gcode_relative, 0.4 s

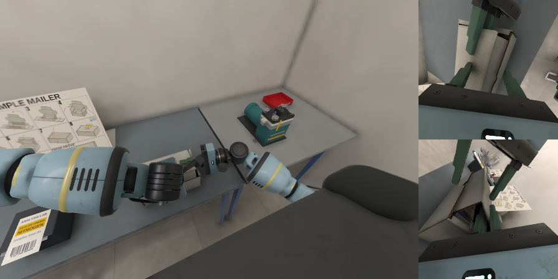R 494 -60 878, 21 97 -9, 30 2 95, 8. L 450 -22 879, 50 -9 -86, -86 -2 -50, 70. Base. Camera 178 -31 1333, 63 -27 -73, -39 -92 0

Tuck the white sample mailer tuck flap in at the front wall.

T1 G91 G1 X0.3 Y0.3 Z0.2 A0.0 B-0.2 C-0.1 S23.5
T2 G91 G1 X0.3 Y0.3 Z0.0 A0.0 B0.0 C0.0 S69.6
